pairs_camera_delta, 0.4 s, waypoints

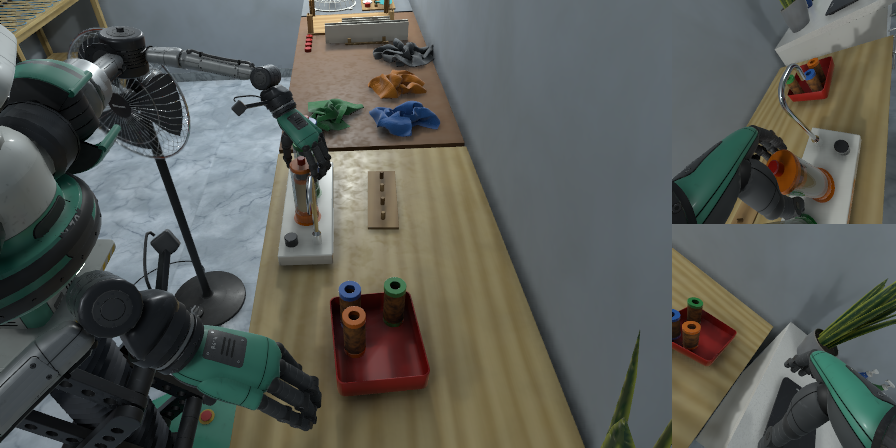R -88 200 538, 4 75 66, 100 -3 -3, 96, tips 15 -12 123, 21 106 124, 4 106 125, -13 107 122, -28 104 102. L -79 -127 1089, 3 74 67, -76 -42 49, 68, tips 15 -5 124, 21 -88 126, 4 -88 126, -13 -89 122, -28 -92 108. Base. Camera 806, -4 -75 -66

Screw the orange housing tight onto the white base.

R: position x=+0 y=+0 z=+0 thumb thumb_x=+0 thumb_y=+0 thumb_z=+0 | L: position x=+0 y=-1 z=-1 rotation rx=-1.3 ry=-30.7 rz=-27.9 thumb thumb_x=+0 thumb_y=+0 thumb_z=+0 index index_x=+0 index_y=+0 index_z=+0 middle middle_x=+0 middle_y=-1 middle_z=+0 ring ring_x=+0 ring_y=+0 ring_z=+0 little little_x=+0 little_y=+0 little_z=+0 | base forward=+0 left=+0 turn_left=+0.0
